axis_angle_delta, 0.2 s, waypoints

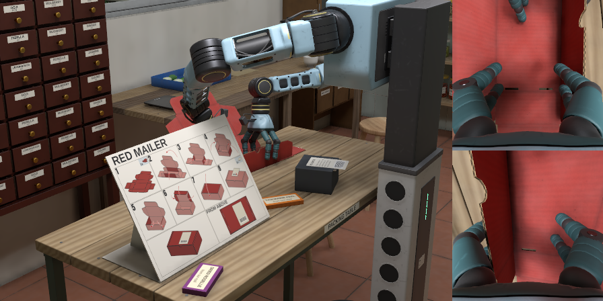R 395 -2 30, -15 23 -96, 97 -16 -19, 80, tips 18 -48 131, 19 48 131, -19 45 131, -19 -48 131. L 452 127 55, -9 -48 -87, -99 16 1, 74, tips 18 45 131, 19 -45 131, -19 -47 131, -19 60 130. Base. Camera -692 1664 739, 56 -76 -33, -81 -59 -1

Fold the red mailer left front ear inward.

right position: -0.2 0.1 -1.0; rotation: 0.36 0.93 0.08 2.3; gripper: 7.8; thumb: 0.0 0.2 0.0; index: 0.0 0.0 0.0; middle: 0.0 0.7 0.1; ring: 0.0 0.0 0.0
left position: 1.0 5.1 2.9; rotation: 1.00 0.09 -0.01 8.6; gripper: 8.0; thumb: 0.0 0.3 0.0; index: 0.0 -0.3 0.0; middle: 0.0 -0.1 0.0; ring: 0.0 -1.1 0.2
base: 0.0 0.0 0.0
